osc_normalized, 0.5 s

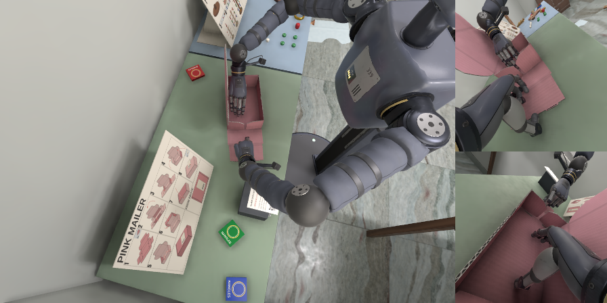R 443 -178 14, 2 2 -100, 2 100 2, 96, tips 18 -12 122, 22 106 124, 2 115 124, -13 107 122, -28 104 103. L 437 81 3, 0 -17 -99, 1 99 -17, 33, tips 16 -13 108, 16 -78 107, 6 -44 74, -10 -40 66, -22 -39 59. Base. Camera 547 470 973, -3 -38 -92, -100 6 1

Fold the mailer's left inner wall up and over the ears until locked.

[0.000, 0.000, 0.000, 0.000, 0.000, 0.000, -0.90, 0.000, 0.000, 0.000, -0.006, -0.001, -0.003, 0.011, -0.054, 0.006, 0.000, 0.000, 0.000, 0.000, 0.000, 0.000, -0.001, -0.019, 0.100, 0.000, 0.000, 0.000, 0.68, -0.002, -0.009, -0.001, 0.000, 0.000, 0.000, 0.000, 0.000, 0.000, 0.000, 0.000, 0.000, 0.000, 0.000, 0.000, 0.000, 0.000, -0.001]
